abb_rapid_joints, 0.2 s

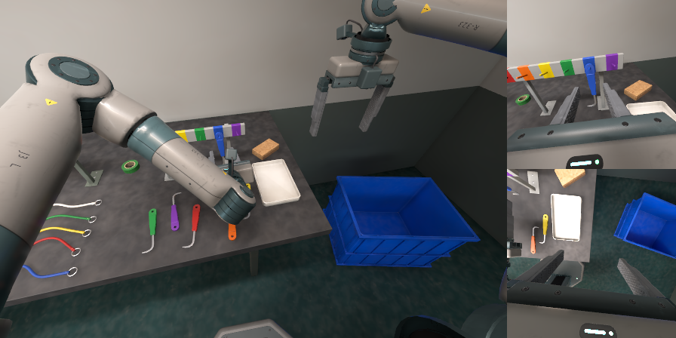R joints 116 53 -98 110 -71 97 -123, 537 -304 290, 0 0 -100, 0 -100 0, 128. L joints 101 3 -126 124 24 -108 138, 631 9 162, 95 9 -28, 10 -100 1, 54. Torso joints 642. Camera 136 -15 589, 69 -11 -72, -16 -99 0
T_ROB_R: MoveAbsJ [116.2,53.3,-97.6,110.1,-70.9,97.2,-123.0], vmax, fine, tool0;
T_ROB_R: g_MoveTo 128.0;
T_ROB_L: MoveAbsJ [100.6,2.9,-126.3,124.2,24.1,-108.0,137.6], vmax, fine, tool0;
T_ROB_L: g_MoveTo 54.4;
Set_torso [642.4];

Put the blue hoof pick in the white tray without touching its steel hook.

T_ROB_R: MoveAbsJ [116.1,53.4,-97.7,110.3,-71.0,97.1,-122.9], vmax, fine, tool0;
T_ROB_L: MoveAbsJ [100.1,2.2,-129.4,123.3,19.8,-108.3,138.8], vmax, fine, tool0;
Set_torso [643.9];
